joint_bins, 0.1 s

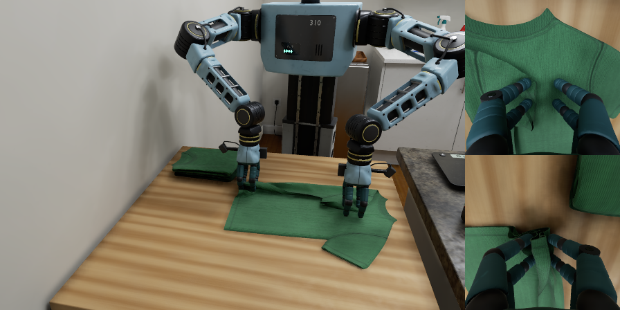R joints 89 18 -126 90 -97 52 66, 454 -68 873, 8 1 -100, -98 -18 -8, 20, tips 19 -21 130, 19 16 129, -19 15 129, -19 -17 129. L joints 82 48 -116 96 -105 57 65, 470 240 874, 8 2 -100, 98 17 8, 33, tips 19 24 131, 19 -24 131, -19 -24 131, -19 24 131. Torso joints 806. Base. Camera 1353 268 1425, -83 -36 -43, -39 92 -2

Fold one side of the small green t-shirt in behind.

126 126 130 121 131 129 123 5 128 127 128 128 130 129 128 130 129 128 126 129 127 125 130 121 131 128 123 75 128 128 128 128 128 128 128 128 128 128 128 128 128 128 128 128
